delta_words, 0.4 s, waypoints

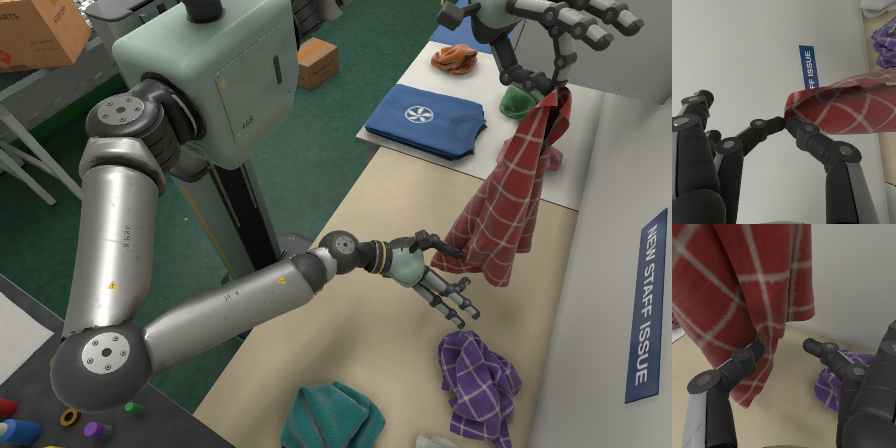R 203 605 329, 95 32 2, 3 -1 -100, 39, tips 0 -29 145, 23 101 130, 0 28 146, -23 101 131. L 245 253 388, 47 43 -77, -22 90 37, 0, tips 0 11 144, 23 -77 145, 0 -6 144, -23 -77 145. Base. Camera 1592, -4 81 59, 100 4 0

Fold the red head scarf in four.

R right 1 up 21 away 1 tipaway 0 open 1t500500500i500502499m500500500r500502498 L right 0t500490496i500500500m500511495r500500500 B500500500
